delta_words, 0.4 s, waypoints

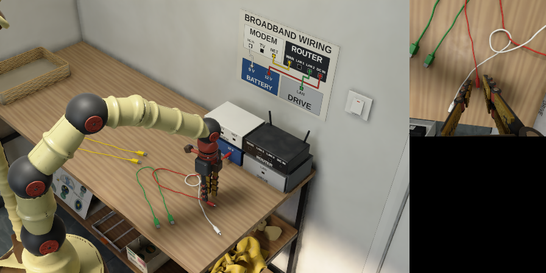R 18 1224 1213, 1 100 0, 54 0 84, 27. Camera 1277, 0 62 78, 100 0 0

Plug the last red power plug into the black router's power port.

R down 31 ccw 1 close 5
